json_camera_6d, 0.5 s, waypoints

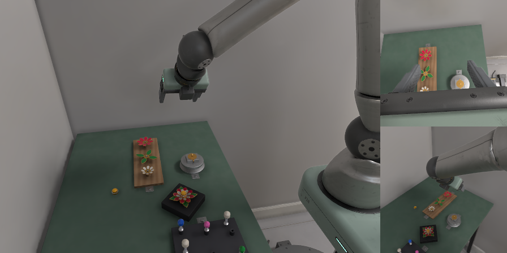R -33 -82 747, -21 34 92, 97 -6 25, 86. Camera 566, 0 -85 -53
{"arm": {"position": [-0.033, -0.082, 0.747], "rotation": [-0.136, -0.938, 0.318, 0.968, -0.057, 0.245], "gripper": 0.086}}

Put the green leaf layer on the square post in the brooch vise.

{"arm": {"position": [-0.124, 0.001, 0.797], "rotation": [-0.602, -0.779, 0.178, 0.662, -0.361, 0.657], "gripper": 0.086}}
